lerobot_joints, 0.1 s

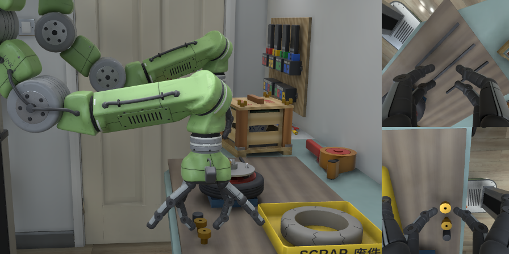R joints 7 -31 53 78 133 123 -50, 397 -254 57, 0 -7 -100, -100 1 0, 126, tips 19 -102 129, 18 103 128, -18 24 147, -18 -25 147. L joints 4 -7 43 75 56 -143 -84, 487 227 118, 0 0 -100, 72 69 0, 40, tips 18 28 147, 18 -28 146, -18 -28 146, -18 28 146. Torso joints 832. Base. Camera 275 -1089 442, 11 97 -22, 99 -11 1
{"right_j1.pos": 7.0, "right_j2.pos": -30.6, "right_j3.pos": 52.6, "right_j4.pos": 78.0, "right_j5.pos": 133.2, "right_j6.pos": 123.3, "right_j7.pos": -50.1, "right_grip.pos": 100, "right_thumb_x.pos": 18.6, "right_thumb_y.pos": -102.4, "right_thumb_z.pos": 129.0, "right_index_x.pos": 18.4, "right_index_y.pos": 103.4, "right_index_z.pos": 127.8, "right_middle_x.pos": -18.4, "right_middle_y.pos": 24.4, "right_middle_z.pos": 146.8, "right_ring_x.pos": -18.4, "right_ring_y.pos": -24.5, "right_ring_z.pos": 147.0, "left_j1.pos": 4.1, "left_j2.pos": -6.7, "left_j3.pos": 42.8, "left_j4.pos": 74.6, "left_j5.pos": 56.4, "left_j6.pos": -143.4, "left_j7.pos": -83.7, "left_grip.pos": 32, "left_thumb_x.pos": 18.4, "left_thumb_y.pos": 27.6, "left_thumb_z.pos": 146.9, "left_index_x.pos": 18.4, "left_index_y.pos": -28.1, "left_index_z.pos": 146.3, "left_middle_x.pos": -18.4, "left_middle_y.pos": -27.7, "left_middle_z.pos": 146.3, "left_ring_x.pos": -18.4, "left_ring_y.pos": 28.0, "left_ring_z.pos": 146.0, "t1.pos": 831.7, "forward.pos": 0.0, "left.pos": 0.0, "turn_left.pos": 0.0}

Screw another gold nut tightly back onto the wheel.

{"right_j1.pos": 6.8, "right_j2.pos": -29.9, "right_j3.pos": 51.1, "right_j4.pos": 77.7, "right_j5.pos": 134.3, "right_j6.pos": 121.5, "right_j7.pos": -48.7, "right_grip.pos": 100, "right_thumb_x.pos": 18.6, "right_thumb_y.pos": -102.2, "right_thumb_z.pos": 129.3, "right_index_x.pos": 18.4, "right_index_y.pos": 103.5, "right_index_z.pos": 127.7, "right_middle_x.pos": -18.4, "right_middle_y.pos": 24.5, "right_middle_z.pos": 146.7, "right_ring_x.pos": -18.4, "right_ring_y.pos": -25.3, "right_ring_z.pos": 147.7, "left_j1.pos": 4.1, "left_j2.pos": -6.7, "left_j3.pos": 42.8, "left_j4.pos": 74.6, "left_j5.pos": 56.3, "left_j6.pos": -143.3, "left_j7.pos": -83.7, "left_grip.pos": 31, "left_thumb_x.pos": 18.4, "left_thumb_y.pos": 27.6, "left_thumb_z.pos": 146.9, "left_index_x.pos": 18.4, "left_index_y.pos": -27.7, "left_index_z.pos": 146.2, "left_middle_x.pos": -18.4, "left_middle_y.pos": -27.9, "left_middle_z.pos": 146.2, "left_ring_x.pos": -18.4, "left_ring_y.pos": 28.2, "left_ring_z.pos": 146.0, "t1.pos": 831.7, "forward.pos": 0.0, "left.pos": 0.1, "turn_left.pos": 0.0}
